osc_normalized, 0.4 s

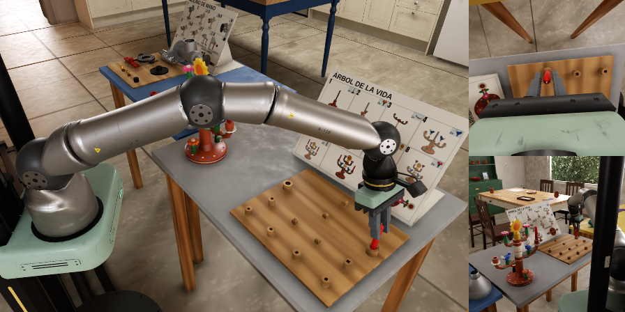R 763 -152 892, 13 -24 -96, -87 -49 0, 23. Base. Camera 372 -649 1514, 9 79 -60, 99 -12 -1

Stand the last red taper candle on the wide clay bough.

[0.002, -0.001, -0.050, 0.000, 0.000, 0.000, 0.59, 0.000, 0.000, 0.000]
